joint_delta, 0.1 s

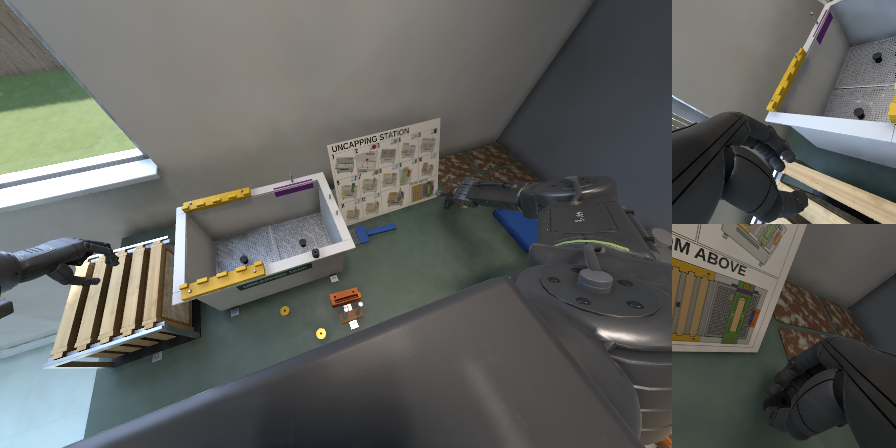R joints 52 64 -101 56 43 -23 86, 472 -600 35, 0 0 -100, 71 -71 0, 10, tips 13 27 104, 20 47 105, 5 51 106, -8 33 50, -18 33 46. L joints 67 95 -78 119 95 -44 -14, 422 358 296, 0 0 -100, -82 57 0, 27, tips 12 -20 105, 20 -59 105, 5 -59 105, -8 -34 56, -17 -33 50. Torso joints 786. Base. Head -19 57. Camera 118 -23 717, 51 -18 -84, -33 -94 0

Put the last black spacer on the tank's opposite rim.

R502504500506501498498490t501511496i499496498m500493497r500501498l500500499 L500500500500500500500501t500500500i500499500m500500500r500500499l500500500 B500500500 E500500
